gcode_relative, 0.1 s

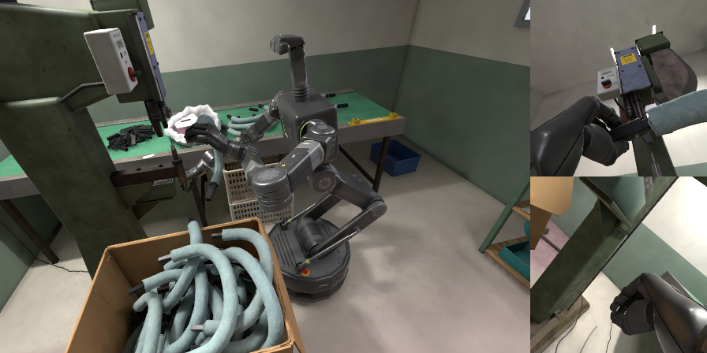R 626 -206 664, 37 12 -92, 87 29 39, 0, tips 15 40 124, 21 53 126, 4 52 125, -13 54 122, -28 55 109. L 502 98 1114, 94 -33 -5, -13 -22 -97, 14, tips 14 -30 124, 22 -58 125, 5 -61 125, -14 -64 121, -28 -56 110. Base. Camera 403 978 1494, -15 -81 -57, -97 22 -7

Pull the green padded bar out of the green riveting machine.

T1 G91 G1 X4.7 Y-3.5 Z27.5 A0.3 B-0.9 C-0.1 S27.1
T1 M100 (thumb) 0.0 -2.7 0.0
T1 M100 (index) -0.4 2.3 -1.3
T1 M100 (middle) 0.0 4.1 -0.7
T1 M100 (ring) -0.1 5.0 0.1
T1 M100 (little) 0.4 3.4 0.0
T2 G91 G1 X-1.9 Y2.3 Z-2.7 A-1.7 B0.2 C0.7 S0.2
